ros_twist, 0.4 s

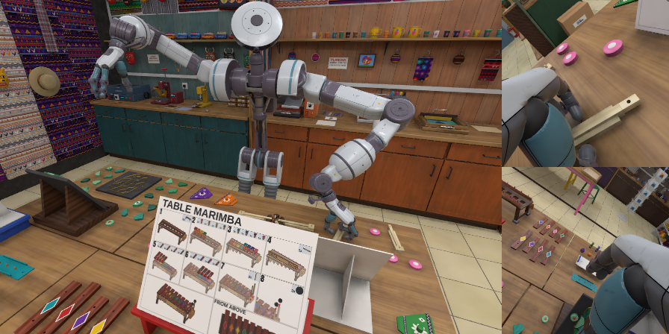R 557 -413 1378, 0 0 -100, 100 0 0, 119, tips 21 -14 152, 30 130 154, 6 130 155. L 385 528 799, 0 1 -100, -20 -98 -1, 24, tips 24 -27 133, 25 -89 135, 8 -54 93. Base. Camera 1330 492 1536, -84 -34 -43, -37 93 1

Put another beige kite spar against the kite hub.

right_twist: {linear: {x: 0.000, y: 0.000, z: 0.000}, angular: {x: 0.00, y: 0.00, z: 0.00}}
right_gripper: {position: 0.119}
right_thumb: {thumb_x: 0.000, thumb_y: 0.000, thumb_z: 0.000}
right_index: {index_x: 0.000, index_y: 0.000, index_z: 0.000}
right_middle: {middle_x: 0.000, middle_y: 0.000, middle_z: 0.000}
left_twist: {linear: {x: 0.000, y: 0.000, z: 0.000}, angular: {x: 0.00, y: 0.00, z: 0.00}}
left_gripper: {position: 0.017}
left_thumb: {thumb_x: 0.000, thumb_y: -0.015, thumb_z: 0.001}
left_index: {index_x: 0.001, index_y: 0.011, index_z: 0.001}
left_middle: {middle_x: 0.000, middle_y: 0.000, middle_z: 0.000}
cmd_vel: {linear: {x: 0.000, y: 0.000}, angular: {z: 0.000}}
